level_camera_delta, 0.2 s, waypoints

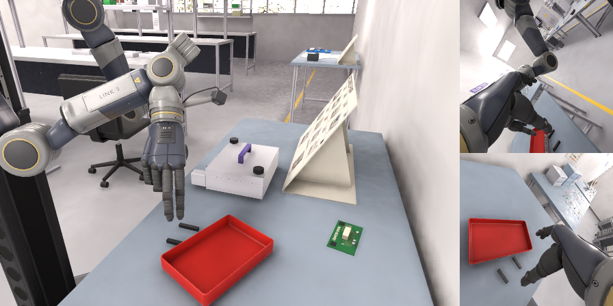R -99 319 502, -1 100 0, 9 0 -100, 96, tips 15 -12 123, 24 105 124, 6 106 125, -10 40 66, -21 39 60. L -222 221 687, -7 86 -51, 65 43 62, 96, tips 15 12 123, 24 -105 124, 6 -106 125, -10 -40 66, -21 -39 60. Base. Camera 447, 0 42 91, 100 -1 0

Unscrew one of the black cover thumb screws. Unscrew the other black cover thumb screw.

R500500500t500500500i500500500r500500500l500500499 L503515513507507490500t500500500i499500500r500500501l501500500
